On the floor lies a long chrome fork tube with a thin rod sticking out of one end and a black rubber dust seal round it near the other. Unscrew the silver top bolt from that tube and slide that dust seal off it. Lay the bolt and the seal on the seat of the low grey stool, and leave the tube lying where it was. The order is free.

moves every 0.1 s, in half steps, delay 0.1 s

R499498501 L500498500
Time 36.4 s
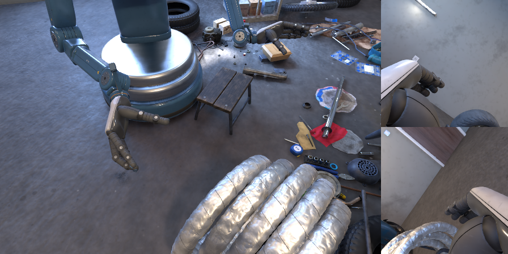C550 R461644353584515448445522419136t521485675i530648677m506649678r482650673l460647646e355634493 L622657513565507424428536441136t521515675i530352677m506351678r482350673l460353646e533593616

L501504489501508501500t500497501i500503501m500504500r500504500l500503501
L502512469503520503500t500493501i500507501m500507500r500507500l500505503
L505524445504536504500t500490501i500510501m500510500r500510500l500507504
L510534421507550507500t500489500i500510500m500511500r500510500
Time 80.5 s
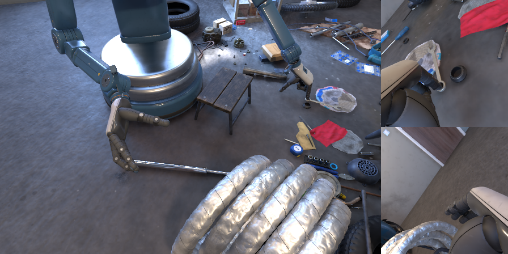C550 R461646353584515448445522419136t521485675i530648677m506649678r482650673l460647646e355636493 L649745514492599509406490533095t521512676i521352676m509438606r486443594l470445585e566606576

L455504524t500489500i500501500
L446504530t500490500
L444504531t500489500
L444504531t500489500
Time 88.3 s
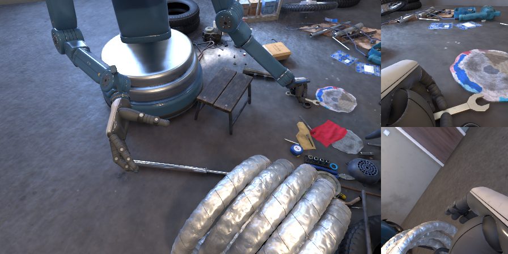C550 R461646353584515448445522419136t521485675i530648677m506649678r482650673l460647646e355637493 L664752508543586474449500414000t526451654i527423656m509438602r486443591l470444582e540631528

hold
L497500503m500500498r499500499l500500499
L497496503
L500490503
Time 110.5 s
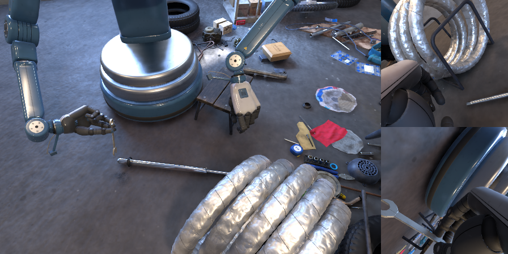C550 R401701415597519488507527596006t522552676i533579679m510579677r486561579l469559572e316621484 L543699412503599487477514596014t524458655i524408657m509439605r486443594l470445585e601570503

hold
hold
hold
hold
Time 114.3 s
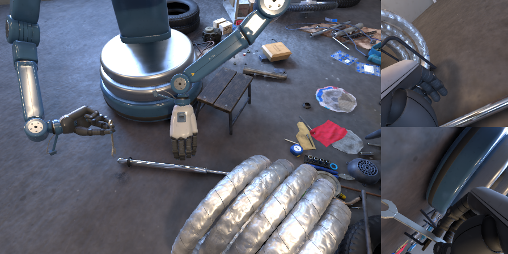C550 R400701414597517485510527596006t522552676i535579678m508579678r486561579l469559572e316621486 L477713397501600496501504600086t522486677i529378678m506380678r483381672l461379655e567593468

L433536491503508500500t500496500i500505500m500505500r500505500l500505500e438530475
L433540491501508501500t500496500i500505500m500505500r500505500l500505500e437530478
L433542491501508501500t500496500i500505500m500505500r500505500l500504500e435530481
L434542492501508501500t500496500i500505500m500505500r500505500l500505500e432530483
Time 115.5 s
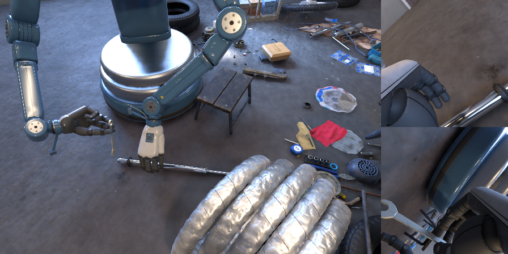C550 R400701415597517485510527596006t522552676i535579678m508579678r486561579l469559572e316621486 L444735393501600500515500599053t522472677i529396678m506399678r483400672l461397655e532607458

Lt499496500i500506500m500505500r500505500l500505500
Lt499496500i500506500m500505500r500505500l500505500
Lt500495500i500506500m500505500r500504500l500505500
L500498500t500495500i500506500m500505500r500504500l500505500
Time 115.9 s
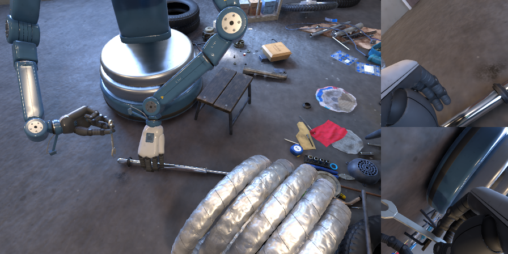C550 R400701415597517485510527596006t522552676i535579678m508579678r486561579l469559572e316621486 L444735392500600500515500599041t521467677i529404678m506406678r483406672l461403655e532607459

Lt500495500i501506500m500505500r500504500l500505500
Lt500495500i501506500m500505500r500504500l500505500
L500498500t500495500i500506500m500505500r500504500l500505500
Lt500495500i500506500m500505500r500504500l500505500
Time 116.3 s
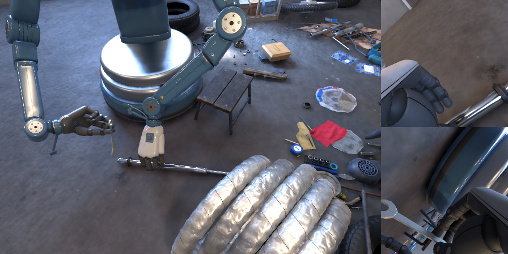C550 R400701414597517485510527596006t522552676i535579678m508579678r486561579l469559572e316621486 L444735392500600500515500599028t521461677i530411678m506412678r483411672l461410655e532608459

Lt500495500i500506500m500505500r500504500l500505500
Lt500495500i500506500m500505500r500504500l500506500
Lt500495500i500506500m500505500r500505500l500506500
Lt500495500i500506500m500505500r500505500l501506500
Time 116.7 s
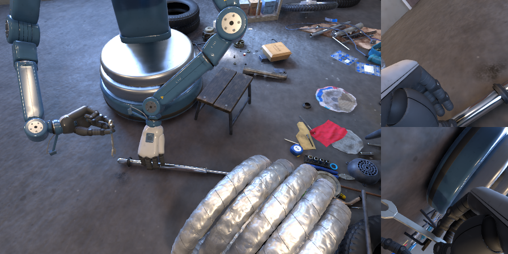C550 R400701414597517485510527596006t522552676i535579678m508579678r486561579l469559572e316621486 L444735392500600500515500599015t522455677i530419678m506418678r483416673l460417655e532608459

Lt500495500i500506500m500505500r500505500l501506500
Lt500495500i500505500m500505500r500505500
Lt500495500i500504499m500504500r500505500
Lt500494500r500504500
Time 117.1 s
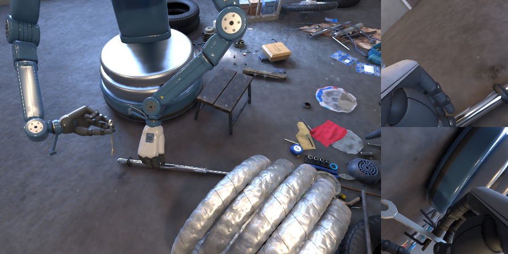C550 R400701414597517485510527596006t522552676i535579678m508579678r486561579l469559572e316621486 L444735392500600500515500599002t522449677i530426679m506425678r483423673l461423655e532608459

Lt499494500
L499502499t499494500
Rt504527490i496484494 L497508497t500496498i500502499m500502499
L497514497t501488496i499507498m500504499
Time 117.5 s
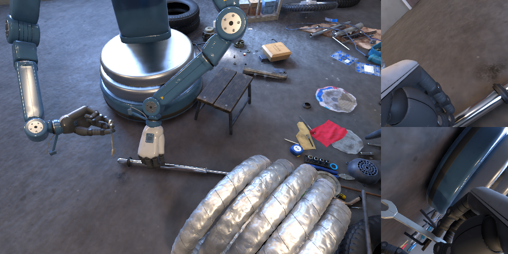C550 R400701414597517485510527596006t522552676i535579678m508579678r486561579l469559572e316621486 L444735392500600500515500599000t521443677i530426678m506426678r483426673l461424655e532608459

L497520494t502486495i499508497m500504498
L497520494t501494499i499504499m500501500
L499518499t501495498e480506499
L501522504t503486494i499509496m500503498
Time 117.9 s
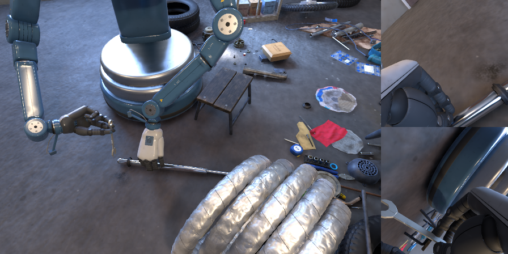C550 R400701415597517485510527596006t522552676i535579679m508579678r486561579l469559572e316621486 L443737391500600500515500599000t520440676i530426678m506428678r483426673l461424655e529609459

L502526509t504478490i499514494m500506497
L504524513t504479491i499515494
L505522517t504482492
L505518520t503485494i499516494
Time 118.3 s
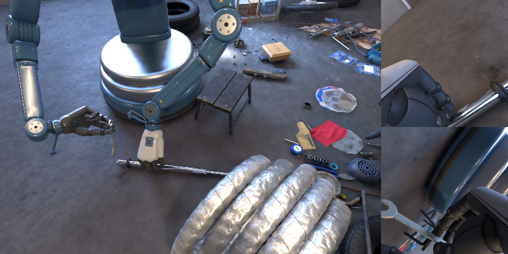C550 R400702414597517485510527596006t522552676i535579679m508579678r486561579l469559572e316621485 L443739390500600500515500599000t520432672i531423679m505427678r483426673l461424655e528609458

L504516523t503489494r500504500l500503500
L503518524t503493497i498515495m501507497l500504500
L504520523t502497499i497512496m501506498
L503522521t502501501i497508497m501504499
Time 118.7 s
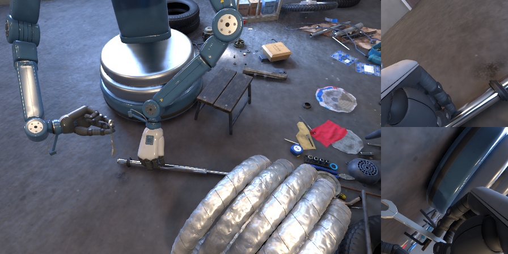C550 R400701415597517485510527596006t522552676i535579679m508579678r486561579l469559572e316621486 L443738392500600499515501599000t520433672i532425679m505427678r483429673l461427655e529609460

L503524519t501505502i498506498m500502499
L503526516t502504502
L505526517
Ri495483493m500490496 L505526517t502503503i498508498m501503500
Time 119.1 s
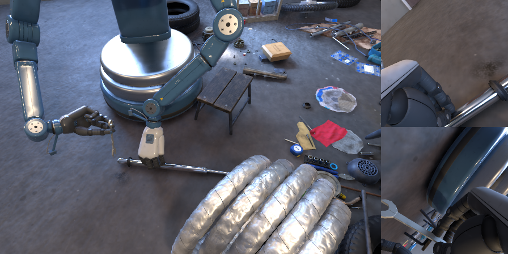C550 R400701415597517485510527596006t522552676i535579679m508579678r486561579l469559572e316621485 L443738393500600499515501599000t520434672i531424679m505427677r483430673l461427655e530610460

hold
hold
hold
hold
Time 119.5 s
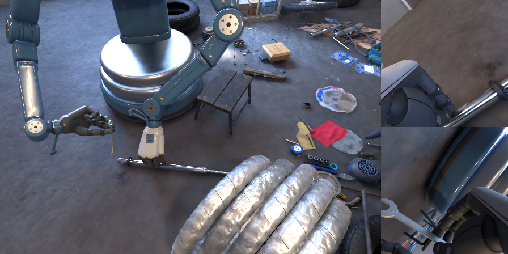C550 R400701415597517485510527596006t522552676i534579679m509579678r486561579l469559572e316621485 L443738394500600499515501599000t520433673i531423680m505426679r483430673l461427655e530610460

R503500503496500501500 L504528513
R504506507493500501500 L504530513
R505512514490498501500 L504530510
R506516516487496501500 L502532509
R508516517484496501500 L504534507
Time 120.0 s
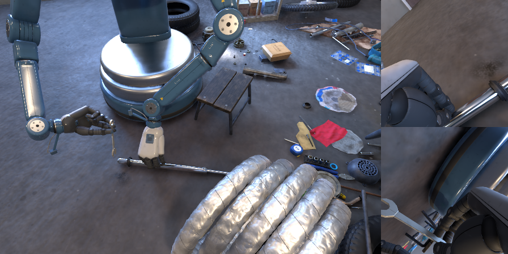C550 R401703416597517485509531594006t522552676i534579679m509579678r486561579l469559572e316621487 L443738393500600499515501599000t520433673i530423680m505427679r483430673l461427655e530610460

R508516517484496501500 L503534506
R508518517484498501500 L504536504t502504502i499506497m500501498r500497500l500498500
R508518517486498499500 L504538504i499507497m500502498l500496500
R506516516487498501500 L504538504t503502501i499508497
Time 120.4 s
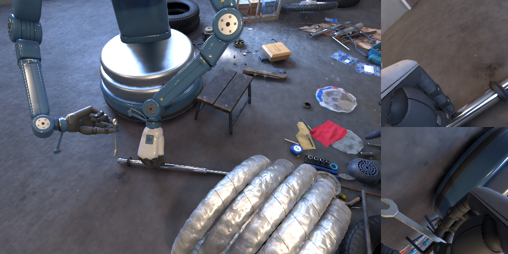C550 R402707420598515486507542591006t522552676i534579679m509579678r486561579l469559572e316622490 L443738392500600500515500599000t519433673i530423680m505426679r483429673l461427655e529609460

R504510513490498501500 L502536509t503503502i499511496
R504508510491498502500 L502532514t502504502m501506498
R503504506493498501500 L503530516t502508504i499510497m501505498
R501502504 Li498512497m501506498r500503500l500504500
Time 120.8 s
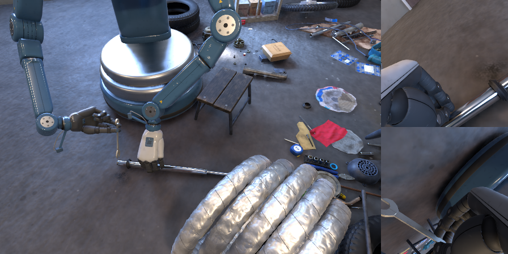C550 R403710422598514486505549587006t522552676i534579679m509579678r486561579l469559572e316623493 L443740390500600499515501599000t520428671i531420680m505424679r483427673l461424655e527610460

L503530516
hold
Li499512496
hold
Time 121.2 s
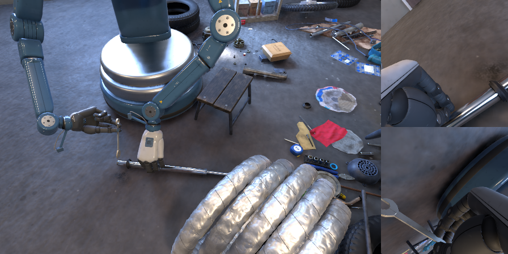C550 R404711423598513487505550586006t522552676i534579679m509579678r486561579l469559572e316623494 L442740390500600498514502599000t520429672i531420681m505424680r483430673l461427655e527610460

hold
R499496493503500500500 L505532520504500499500
R498492486507500499500 L506532522
R497488479513500496500 L504532523
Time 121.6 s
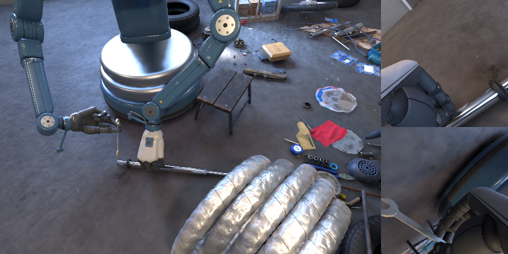C550 R403710422598513487505549587006t522552676i534579679m509579678r486561579l469559572e316623493 L443740390500600499514501599000t520429671i531420680m505424680r483430673l461428655e527610460

R497488476516500497500 L506534524
R496486471517498495500 L506536527e488512508
R494486473519498497500 L507536529e487512509
R496488474516500497500 L507536529e488512511
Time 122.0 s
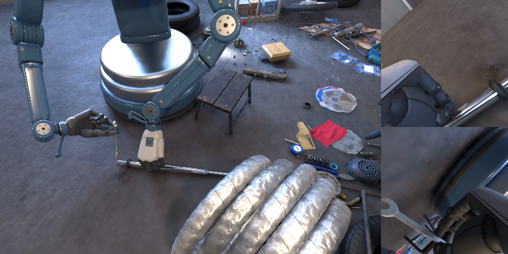C550 R402708417599512489506538592006t522552676i534579679m509579678r486561579l469559572e319623486 L443740390500600498514502599000t520427671i531420681m505423680r483430673l461428655e527610460

R498490480511500498500t503526490m499489495 L505538530
R499494484509500498500
R499494487507500499500 L505538530
R499496496
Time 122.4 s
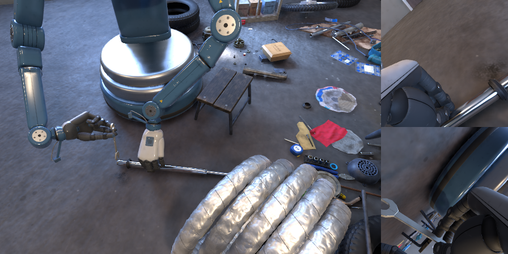C550 R402706413599511489507529595006t522552676i534579679m509579678r486561579l469559572e323623479 L443740391500600498514502599000t520427671i532419681m505423680r483430673l461428655e527610460

hold
R500498500
hold
hold
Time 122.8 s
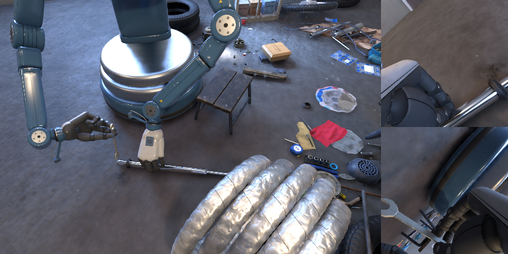C550 R402706412599511490507528596006t522552676i534579678m509579678r486561579l469559572e323623478 L443740391500600498514502599000t520427671i532419681m505423680r483429673l461428655e528610460

hold
R501500504497500500500 L505538530
R502502511493500501500 L507536532
R503506519489498502500 L507534532
R503506524486498502500 L505534533
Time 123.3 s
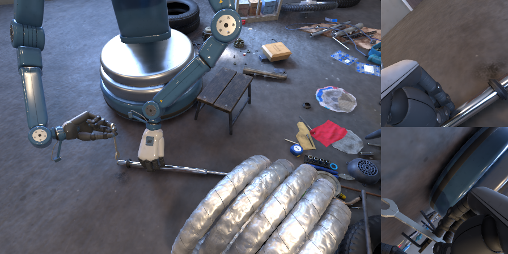C550 R402706414599511489506532595006t522552676i534579678m509579678r486561579l469559572e323623479 L443739391500600498514502599000t520426671i532419681m505422680r483429673l461428655e528610460

R504508526486498502500 L505532533
R504508526484500501500 L507532534
R504506523487500501500 L507532532
R502504520489500502500 L507534529
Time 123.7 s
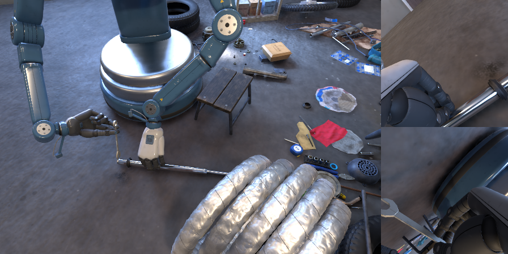C550 R403708419599511489505542591006t522552676i534579679m509579678r486561579l469559572e319623486 L443739393500600498515502599000t520428671i532420681m505423680r483430673l461428655e529610461

R502504514491498502500 L506534524
R501504510493498501500 L506536522
R501500504497500500500
L506536519
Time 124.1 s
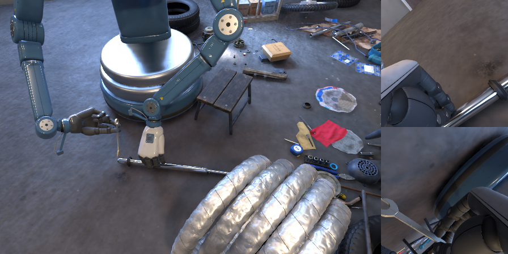C550 R403709422599511490504547588006t522552676i534579679m509579678r486561579l469559572e318623490 L443738394500600498515502599000t520430672i531421680m505424679r483430673l461428655e530610461

R500498500
hold
hold
R500500500
R499502501497500500500
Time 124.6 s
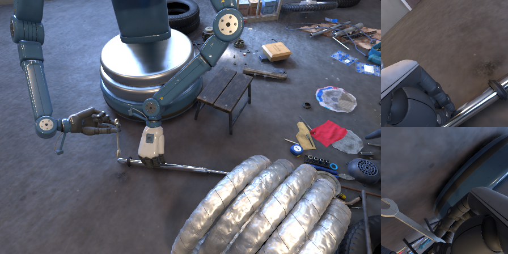C550 R403709422599511489504547588006t522552676i534579679m509579678r486561579l469559572e317623490 L443738394500600499515501599000t520430672i531421680m505424679r483430673l461428655e530610461

R497506500496498501500
R497508500496498501500
R499506499
R499506501497500503500
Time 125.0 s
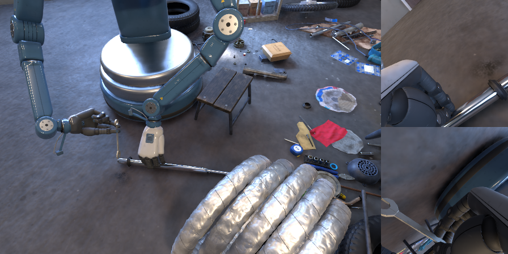C550 R403710421599511490503549587006t522552676i534579679m509579678r486561579l469559572e318623490 L443738394500600499515501599000t520430672i531421680m505424679r483430673l461428655e530610461

Rt502526491i497484494
R499502501
hold
hold
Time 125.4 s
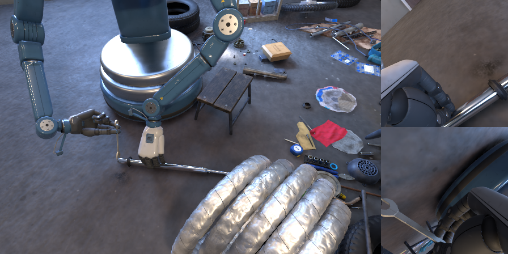C550 R402712422599512490503550587006t522552677i534579679m509579678r486561579l469559572e318623490 L443738394500600499515501599000t520430672i531421680m505424679r483430673l461428655e530610461

hold
R501500499
R500502497
R500504497
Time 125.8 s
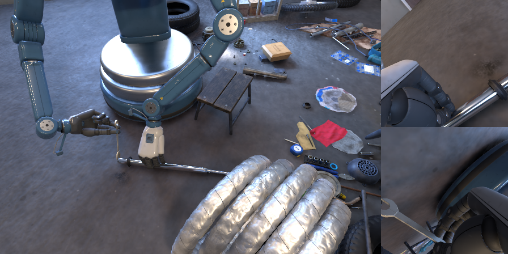C550 R402712421599512490503550587006t522552677i534579679m509579678r486561579l469559572e318623490 L443738394500600498515501599000t520430672i531421680m505424679r483430673l461428655e530610461

R500504497
R500506497
R500508497
R502508496497500500500
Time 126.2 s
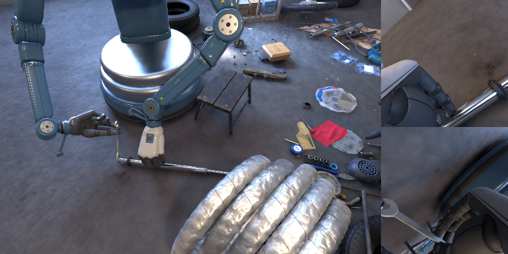C550 R402713421599512490503550587006t522552677i534579679m509579678r486561579l469559572e319624489 L443738394500600499515501599000t520430672i531421680m505424679r483430673l461428655e530610461

R500508494
R500508494
R500508494
R500508494
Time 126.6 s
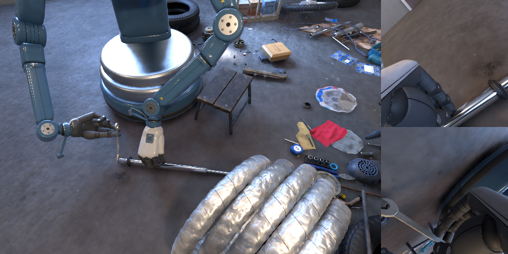C550 R402715420599511490503551586006t522552677i534579679m509579678r486561579l469559572e321624487 L443738394500600499515501599000t520430672i531421680m505424679r483430673l461428655e530610461

R497510494
hold
hold
Rt507526490
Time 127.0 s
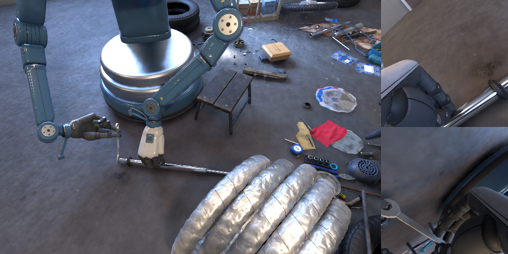C550 R403716419599511490503551586006t518552676i534579679m509579678r486561579l469559572e322624486 L443738394500600498515501599000t520430672i531421680m505424679r483430673l461428655e530610461

hold
R499504499
R499506501496500504500 L506538516
R500508506493500504500t508527490 L504538513
R500510508490500504500 L504538510
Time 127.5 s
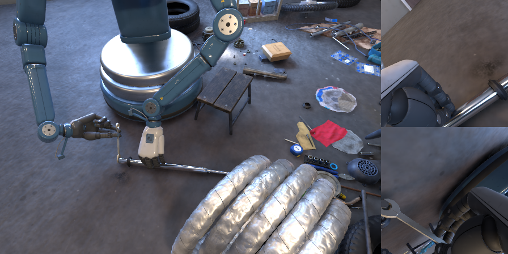C550 R403716420599512490502552585006t519552676i534579679m509579678r486561579l469559572e322624487 L443738394500600499515501599000t520430672i531422680m505424679r483430673l461428655e530610461

R498510510489500502500 L505540509
R498510510489502502500 L505540506
R498512513490502504500 L505542503
R498512513490500504500 L505542503
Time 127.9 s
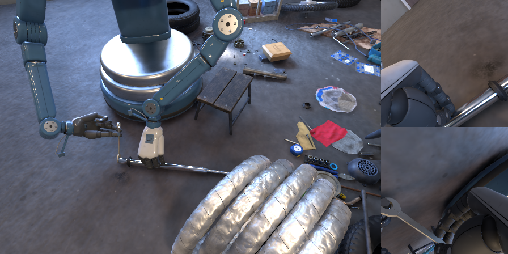C550 R403717422599512489502558581006t520551677i534578678m509577678r486561579l469559572e320624490 L443738394500600500515500599000t519432673i531423680m505425679r483430673l461428655e529610460

R498512513490500504500 L506544500
R499514514490500504500t508528490 L506546497
R499514514490500504500 L506546497
R499512514490500504500 L506546497
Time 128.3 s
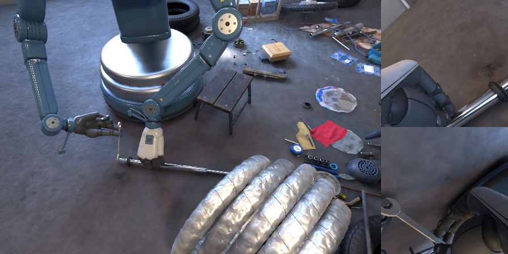C550 R403719423599512488501564577006t520550677i534578678m509577677r486561579l469559572e318624494 L443738393500600501515499599000t519434673i531424679m505427679r483430673l461428655e529609460

R499512514490500504500 L504548496
hold
R500500500500500500500 L500500500500500500500
hold
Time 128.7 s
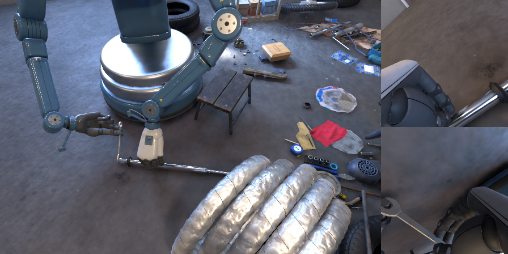C550 R404720425598512487501568573006t521550677i534578678m509577677r486561579l469559572e317624498 L443738393500600502515498599000t519435673i531425679m505427679r483430673l461428655e528609459

Li499506497m500502498r500497500l500498500
Lt502504501i499505498m500501498l500496500
R499498499 L501498501t502503500i499506498m500502498l500496500
L500500500t502502500
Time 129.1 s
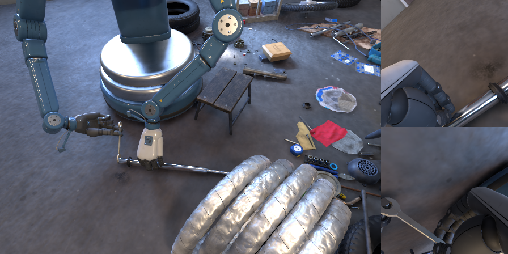C550 R403720425598512487501568574006t522550677i534578678m509577678r486561579l469559572e317625498 L442738392500600502515498599000t520434673i531423679m505426679r483427673l461425655e529609459

R500500500 L500504500t501507502i500504499m500501500
L499508501i500503499
L501512501t501507502
L501518504t501502500i499505498m500502498
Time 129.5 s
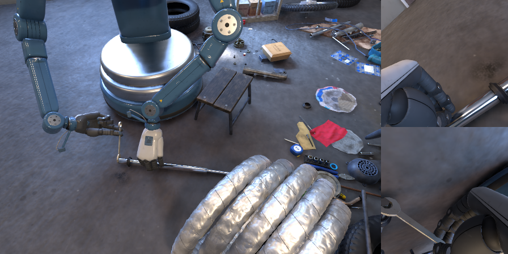C550 R403720425598512488501568574006t522550677i534578678m509577678r486561579l469559572e317624497 L442739392500600502515498599000t520434673i531424679m505426679r483427673l461423655e528610459

L503522506t502497498i499508497m500503498r500501499
L503524506i499509497e483506502
R501504504496500501500 L503524506t501502501i499508498m500504499l500504500
R502508509489500502500 Li499506498m500502499r500499500l500500499
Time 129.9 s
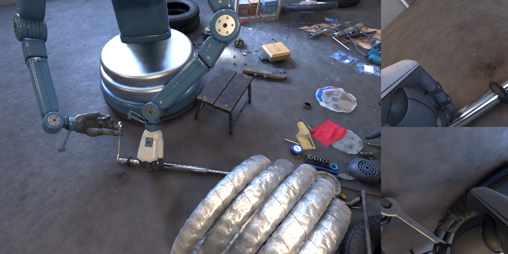C550 R403720425598512488501568573006t522550677i534578678m509577678r486561579l469559572e317624497 L442741391500600501515499599000t520432670i532424679m505426679r483428672l461423655e527610460

R501512513484500503500 L501512510t501503501l500499500
R501514513484500503500 L502514509t501502500m501503498
R502514511484500503500 L501514507t501501500
R501514510484500503500 L501512507t501500500i499507498
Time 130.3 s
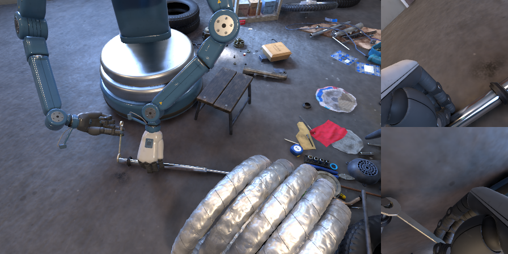C550 R404722427598512487499575566006t522550677i534578678m509577678r486561579l469559572e316624502 L442741391500600501515499599000t520432670i532424679m505426678r483427672l461423655e526610459

R501516510484500503500 L501510507t501499499
R500516508484502503500 L501506504m500504498
R501516507484502503500 L500504503t501497498i499507497
R501514507484502503500t506529489m499492496
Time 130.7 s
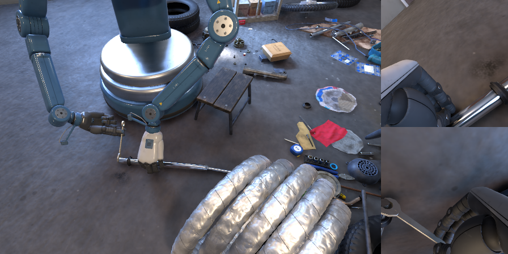C550 R404725430598512486498582557006t522550677i534578678m509577678r486561579l469559572e316624507 L442742391500600502515498599000t519434670i532425679m504427678r483427672l461423655e525610459

R501516504484500503500 Lt500499499i500504498m500502499
R501518507484500503500 Lt500507502i500500501m500500501r500499500
R501516504484502503500 Lt499512504i500497502m500499501r500499501
R501516504484502503500 Lt500507502i500501500m501500500
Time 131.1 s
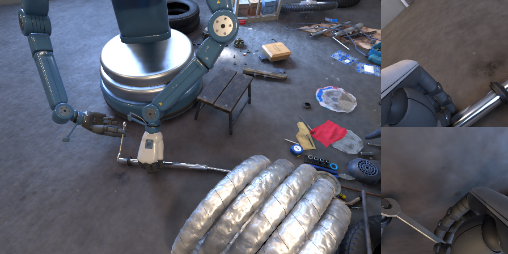C550 R404729432598512485496588548006t522551677i534578678m508578678r486561579l469559572e316625511 L442742390500600502515498599000t519434669i533424680m504427678r483426672l461423655e525610459

R501516504484502503500 Lt500496498i499508497m501503498r500501500
R500516503484500503500 Lt501489495i499511495m501505497r500503499
R500512503487500504500 Li499508496
Lt501496499i499503499m500503499r500501500
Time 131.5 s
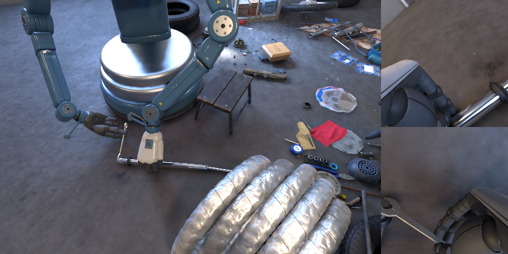C550 R404732433598512484495592538006t522551677i534579679m508578678r486561579l469559572e317625515 L442742390500600502515498599000t519434669i533429678m505427678r483428672l461423655e525610459

Lt500504501i500498501m500501500r500499500
Lt499511504i500494502m500499501r500498501
Lt499506502i500497501m501500500r500499500
L500490506t500497498i499504498m500503498r500501500
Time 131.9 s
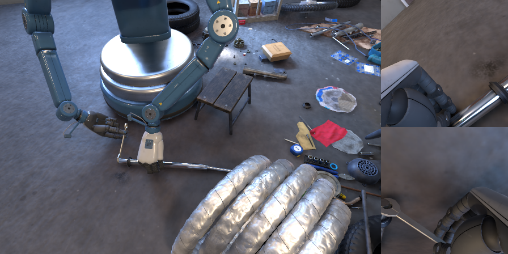C550 R404733434598513483494593537006t522551677i534579679m508578678r486561579l469559572e318625516 L442742390500600502515498599000t519435669i533425680m505427678r483427672l461423655e525610459

L501468507t501488494i499511495m500506496r500503499
L500454503m500506497r500502499
L499452499t500496499i499503499m501503499e524478484
Rt505528490i496483493 L500468500t498524505i500491503m501497501r500497501
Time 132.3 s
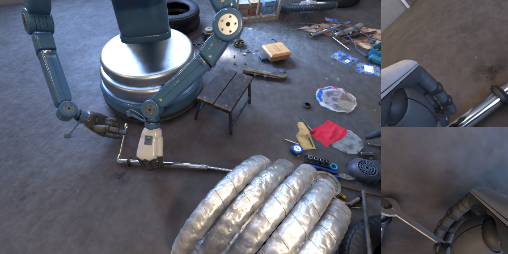C550 R404733433598513483494593537006t522551676i534579679m508578678r486561579l469559572e318625516 L442736391500600501515499599000t519433668i534429677m504427677r483429671l461423655e529609459

L501484499t498521505m501498501
Li500494502
Lt500507502i499500500
Lt502504502i498502500
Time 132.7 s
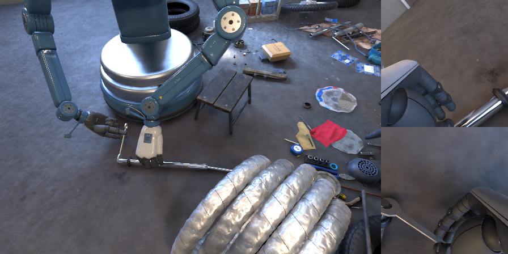C550 R404733433598513483494593537006t522551677i534579679m508578678r486561579l469559572e318625516 L442733391500600502515498599010t517454673i534421680m505425678r483426672l461423655e531606457

Lt502502502i498503499m500501500
Lt502500501
Lt501498501i499502499
Lt501497501
Lt501497501i499501500
